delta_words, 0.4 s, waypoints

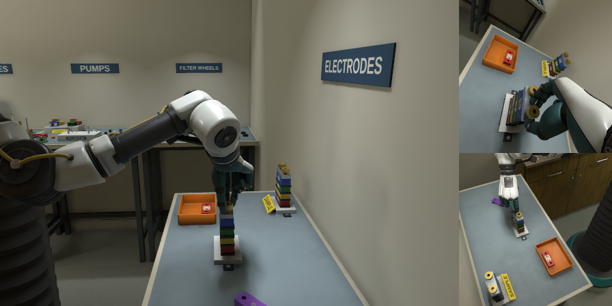R -8 294 666, 0 100 0, 30 0 95, 29, tips 15 25 124, 24 68 125, 6 68 126, -10 41 66, -22 39 59. Base. Camera 432, 0 26 97, 100 0 0

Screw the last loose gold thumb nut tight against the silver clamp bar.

R right 1 cw 1 close 12t500505500i500494500m500491499l500500500 B500500500
